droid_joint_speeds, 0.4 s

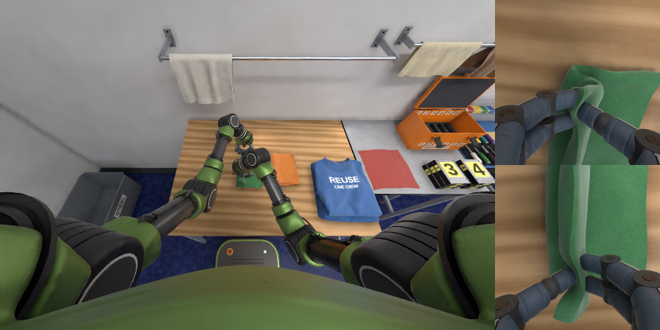R joints -26 5 103 30 -82 115, 486 21 909, 17 -4 -99, -1 -100 4, 3, tips 0 -9 142, 12 10 145, -12 11 144. L joints -14 30 68 37 -87 106, 628 19 909, 0 3 -100, 0 -100 -3, 0, tips 0 7 141, 12 -8 143, -12 -8 143. Torso joints 693. Base. Head 0 60. Camera 101 0 1681, 50 0 -87, 0 -100 0

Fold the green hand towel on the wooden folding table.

[0.20, -0.11, 0.01, 0.19, 0.03, -0.22, 1.00, 0.000, 0.000, 0.000, 0.000, 0.000, 0.000, 0.000, 0.000, 0.000, -0.15, 0.07, -0.19, -0.13, 0.15, 0.06, 1.00, 0.000, -0.003, -0.002, 0.000, 0.000, 0.000, 0.000, 0.002, -0.002, 0.000, 0.000, 0.000, 0.000, 0.00, 0.00]
